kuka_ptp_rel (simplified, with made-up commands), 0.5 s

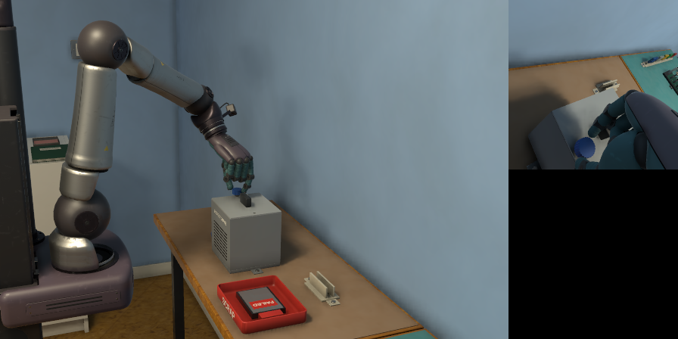R joints -3 10 33 107 -45 72 110, 446 115 1008, 0 1 -100, 55 -83 -1, 16, tips 16 25 124, 16 68 125, 7 45 63, -10 42 56, -22 42 51. Torso joints 611. Camera -39 -1246 1493, 35 89 -29, 93 -36 1

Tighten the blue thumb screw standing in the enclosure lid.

PTP_REL {A1 5.64, A2 -9.80, A3 -7.76, A4 8.65, A5 20.88, A6 -30.90, A7 -56.84}
GRIP(17.2)
SET_index({index_x -0.9, index_y 1.2, index_z 0.5})
SET_middle({middle_x -1.1, middle_y -0.5, middle_z 7.6})
SET_ring({ring_x 0.2, ring_y -0.1, ring_z 6.1})
SET_little({little_x 0.0, little_y -1.4, little_z 6.4})
